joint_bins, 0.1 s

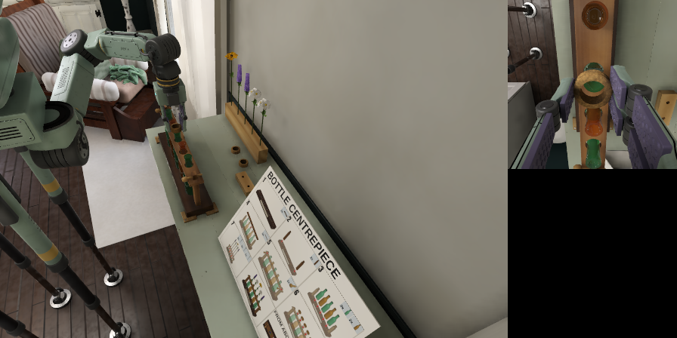R joints -77 108 60 126 -123 -101 32, 544 40 213, 0 0 -100, 100 0 0, 35. Torso joints 604. Base. Camera 427 -748 781, 34 63 -70, 91 -41 6

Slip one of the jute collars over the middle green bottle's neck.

128 127 129 129 129 129 128 54 128 128 128 128
